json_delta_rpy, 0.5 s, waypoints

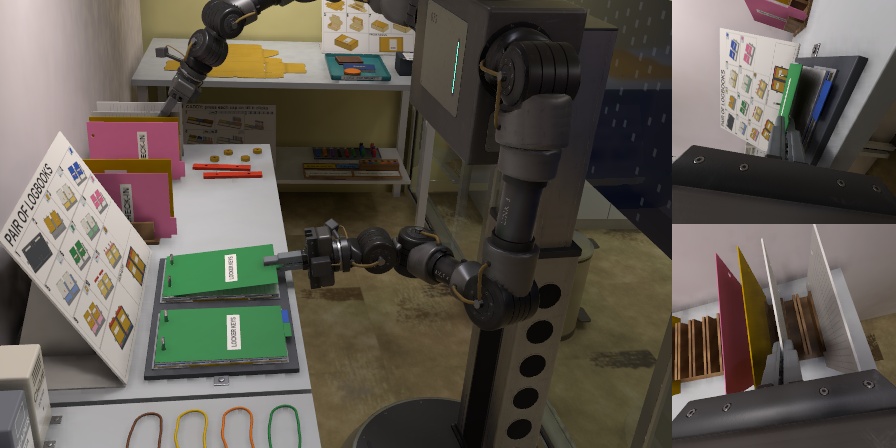R 657 -505 994, 57 -4 -82, -7 -100 0, 2. L 458 67 893, 99 -5 -11, -10 1 -99, 1. Base. Camera 613 1293 1616, -20 -87 -46, -98 20 5

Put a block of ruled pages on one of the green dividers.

{"right": {"position": {"x": 0.0, "y": 0.0, "z": 60.0}, "rotation": {"roll": 0.0, "pitch": -0.2, "yaw": -0.1}, "grip": 0.00}, "left": {"position": {"x": -30.4, "y": 1.1, "z": 0.0}, "rotation": {"roll": 0.1, "pitch": 0.1, "yaw": 0.0}, "grip": 0.13}, "base": {"forward": 0.0, "left": 0.1, "turn_left": 0.0}}
